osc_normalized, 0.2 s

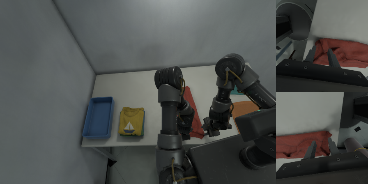R 284 -54 73, 14 14 -98, -99 10 -12, 39. L 303 77 71, 11 -16 -98, 99 -9 12, 39. Base. Camera 27 305 1074, 56 -1 -83, -22 -97 -14

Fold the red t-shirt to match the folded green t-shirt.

[-0.032, -0.003, -0.091, -0.011, -0.002, -0.008, 0.28, -0.018, -0.004, -0.086, 0.014, -0.006, 0.001, 0.30, 0.000, 0.000, 0.000]
